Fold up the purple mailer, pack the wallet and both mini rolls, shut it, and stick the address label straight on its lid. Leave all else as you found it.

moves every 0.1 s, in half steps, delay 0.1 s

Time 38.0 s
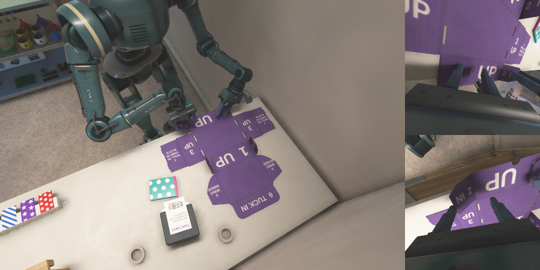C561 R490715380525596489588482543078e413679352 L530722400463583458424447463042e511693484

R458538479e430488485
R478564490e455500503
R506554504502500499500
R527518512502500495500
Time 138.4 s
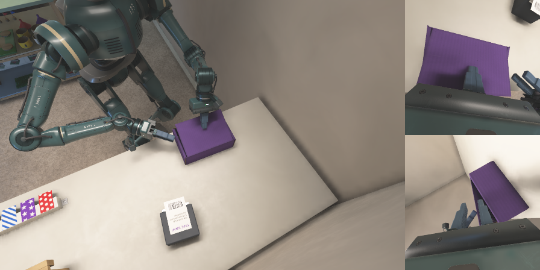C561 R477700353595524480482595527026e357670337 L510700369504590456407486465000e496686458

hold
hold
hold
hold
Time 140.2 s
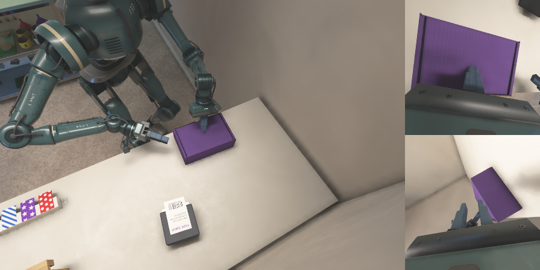C561 R472700350595524478482594527026e353667337 L509708370504590456407487466000e494691461

R499498367495548529500e532476480 L524438491500508496500
R497500366495550529504e539490483 L545462488503514493519
R499504371493548523500 L561482484504514491500
R500508374488548516500 L569484482502514490511
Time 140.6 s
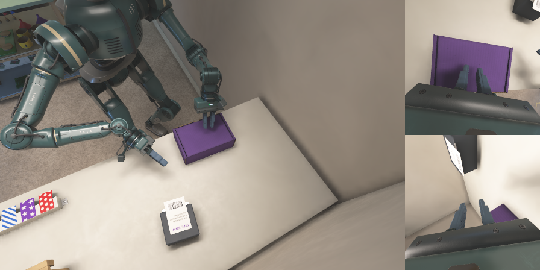C561 R472699322575540447474591532030e359663333 L516698368504590457405491472020e498684457

R505522401473536496500 L568484483501516489500
R510536432460522477500 L565484484501516489506
R510540465461510470500 L548490487502512492500
R508530488470502475500 L528494491501508494500
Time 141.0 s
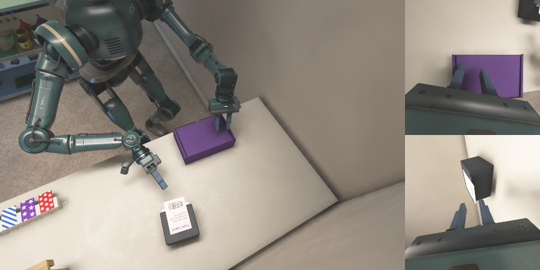C561 R474705303562522425486598517030e368671334 L530695365506590458402498482034e503674454

R504516500483498485500 L512498497
L504498500501500498500
hold
hold
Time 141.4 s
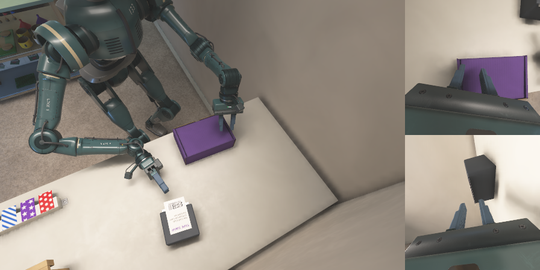C561 R475708302564508423495600507030e370678337 L532694364507591458401500484034e504671453

R515500483498500499497
R528500465
R536498457498500499495e535500497
R532500460499500497495e534498498
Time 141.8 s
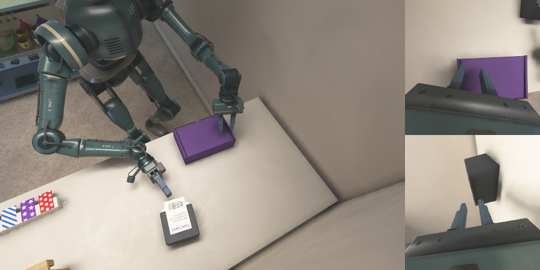C561 R478708298564507423495600506024e372678337 L532694364507591458401500484034e504671452

R527500466497500496500
R518500475
R510500487 L500502500
hold
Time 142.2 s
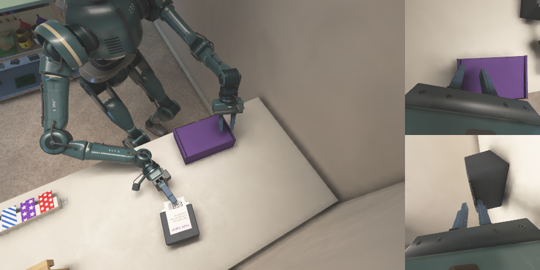C561 R483707291564505423497600504022e378679337 L532694364507591458401500484034e504671453

hold
R499498502500500500478
hold
R500500500
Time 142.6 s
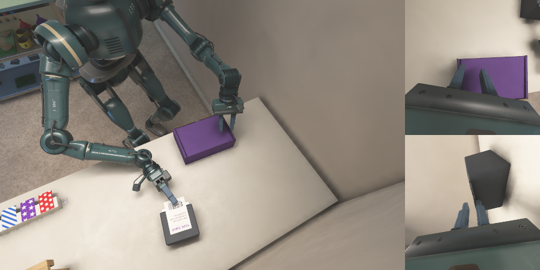C561 R484707291564505423497600504012e379679337 L532694364507591458401500484034e504671453

hold
hold
hold
R499496502
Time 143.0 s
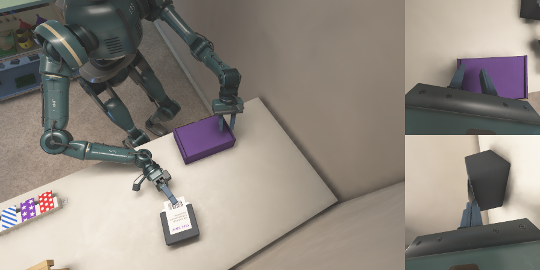C561 R484707291564505423497600504000e379679337 L532694364507591458401500484034e504671453

R498490504
R497482505 L501502498
R497474507
R498464510
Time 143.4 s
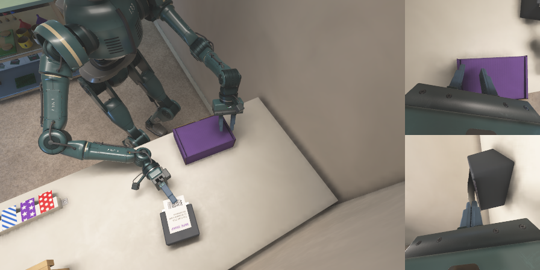C561 R483705292564505423497600504000e378678337 L532695364507591458401500484034e504671452

R498456510503500504500
R497442507515502514500e485470484 L500500500
R497430505532500526500e487452476
R502422523538498531500e502438472
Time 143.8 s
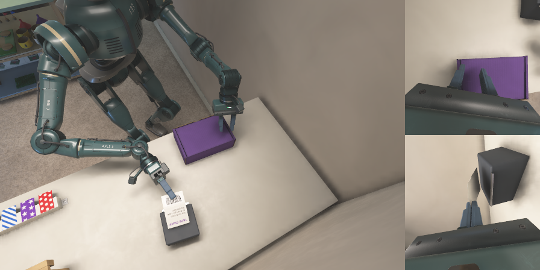C561 R483694294562515423491599512000e375674335 L532695364507591458401500484034e504671452

R508424548540498532500 L501502498
R517446577532496526500 L501502498
R526474599517494515500
R531496612507494508500
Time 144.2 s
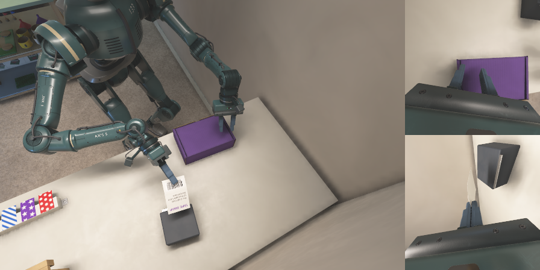C561 R485680305558545432471589534000e379663330 L533695364507591458401500484034e504671452

R533500613501496503500 L501500498
R533500613500496500500e567520516 L501502498500498500500
R534502611e573516519
R534502611500496500500e577520525 L498502499
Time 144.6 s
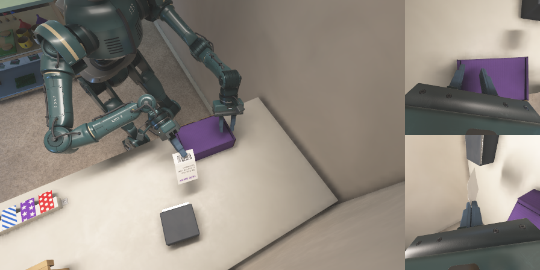C561 R492680329559547435468588535000e391666332 L533695363507591459401500484034e504671452

R532500615500496500500e581522534
R532500615500496500500
R533500613500496500500 L501500498
R534508611499496497500
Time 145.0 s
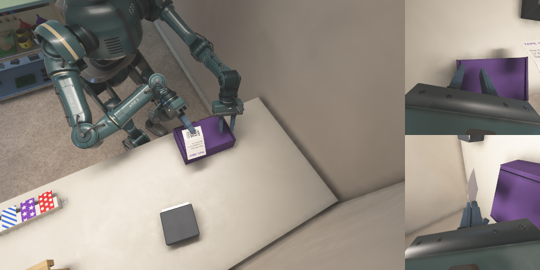C561 R499680353561547436468588534000e409670339 L532695363507591458401500483034e503671452

R533514608494496493500 L501502498
R527536584484496483500
R519562549468498469500e512536535
R509570518465500466500e495534520
